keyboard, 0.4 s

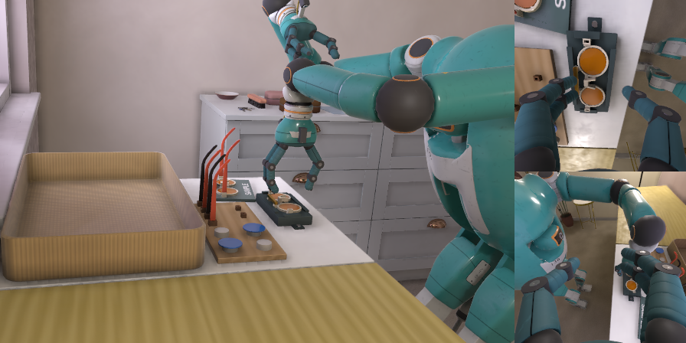R 150 98 1337, 43 44 -79, -89 5 -46, 59, tips 0 -39 145, 12 38 146, -12 38 146. L 101 367 1192, 0 100 -1, 96 0 30, 65, tips 0 41 145, 12 -41 148, -12 -41 147. Base. Camera 432, 2 28 96, 100 -7 0

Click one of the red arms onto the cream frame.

R> x23 thumb 0 13 0 index 0 -13 0 middle 0 -13 0 L> a1 r10 s3 x1
